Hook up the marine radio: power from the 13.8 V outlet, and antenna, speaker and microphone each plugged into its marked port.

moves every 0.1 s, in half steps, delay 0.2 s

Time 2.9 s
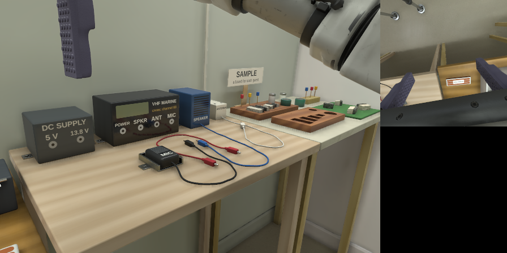C517 R468504287500600500427500432110e500470369

hold
R503502512501500502500
R510506531504500503500
R518514562507502506500
R527522594509502509500
R533526617510502511500
R537528624511502510500
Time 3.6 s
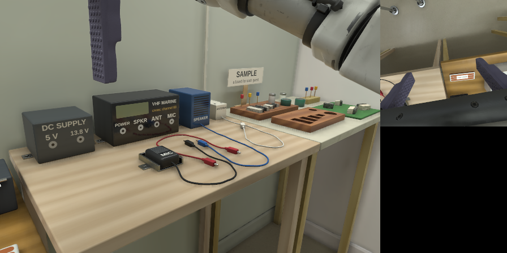C517 R472507300495600505426500432110e507472379

R538528626513502509500e602518580
R538528626513502509500e623504572
R538528626514502511500e629510563
R538528626514504511500e640504549
R536528627513504509500e643514541
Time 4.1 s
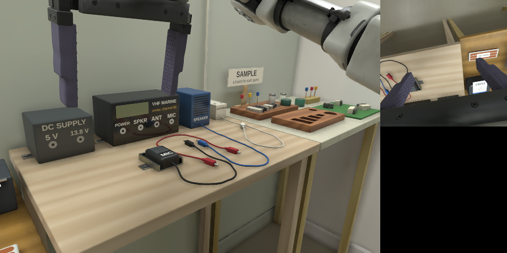C517 R481515335485598516425499434110e537477401

R538528626513502509500e645516526
R537528624513502509500e646518513
R535526621514502511500e632532504
R529520599511502508500
R521514568507502506500
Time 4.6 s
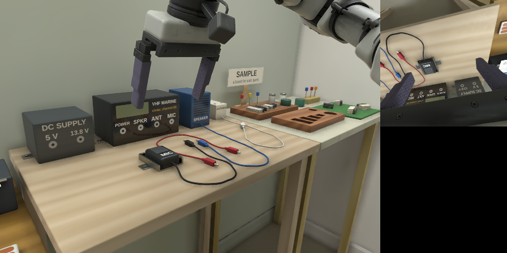C517 R491523369476593528424500435110e576483408

R510508535506502504500
R503502512
R501500502
hold
R500500500500500500460
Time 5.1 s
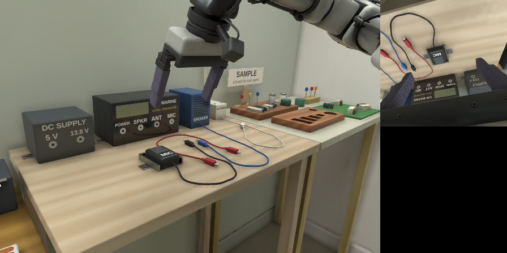C517 R494525379474591532423500436110e585487407

R503504505497508499460
R509508514496522497460
R518514525493542494500
R526522536488564494460
R534528544487580495460
R536530547485586496461e516462486
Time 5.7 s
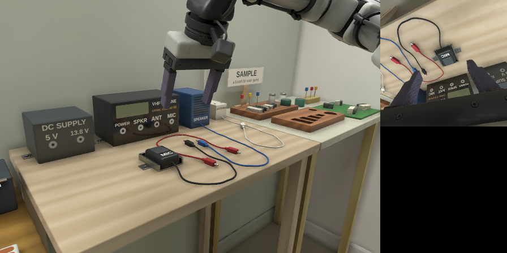C517 R497528384487594533407500462070e585484407

R537530549487588500500e518460482
R536528547490590502500
R536528547495590503500
R534528548498588501500
R534528548499588498500
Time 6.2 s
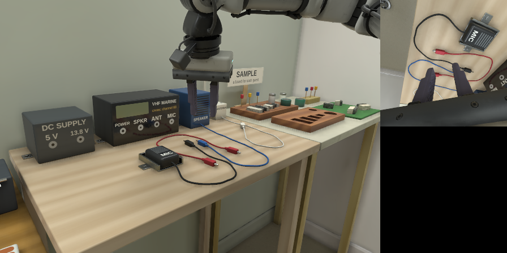C517 R507536397511597523410500544031e589479404

R533530546501590497500
R532530545502590499500
R530530545503590496500
R532528545501588493500
R532528545501588488500
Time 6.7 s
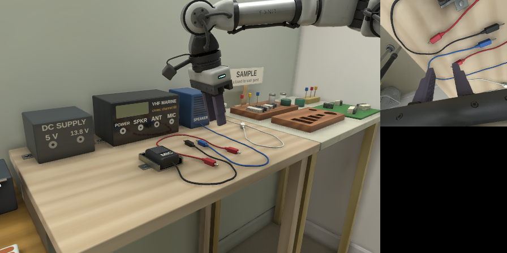C517 R516544410526596507474500597031e591479404

R531528543499588485500
R530528541497588484500
R525530535496578486500
R520532528495562489500
R511528519497540493500
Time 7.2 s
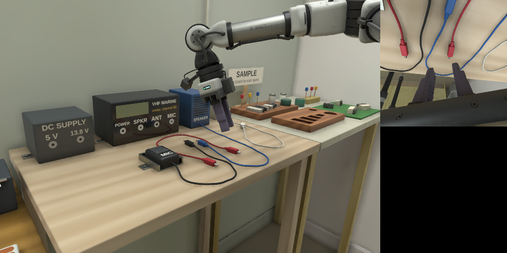C517 R524552421533592480552500585031e589483405

R504522509498518496500
R501512502
R500504500
hold
hold
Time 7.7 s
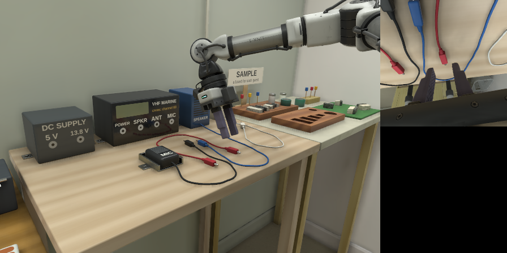C517 R526557424532591472567500574031e589486406

R502506499
R504514498
R505526497
R506536495
R506536495
R506528495
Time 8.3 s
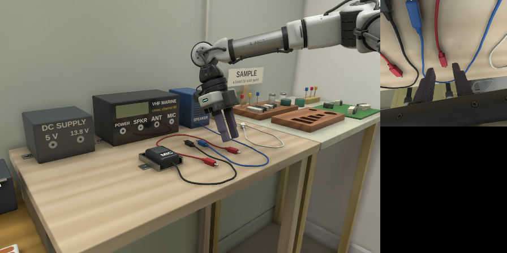C517 R526561424532591472567500574031e590488407

R505518496
R503510496
R500504500
hold
R500500500501500502469
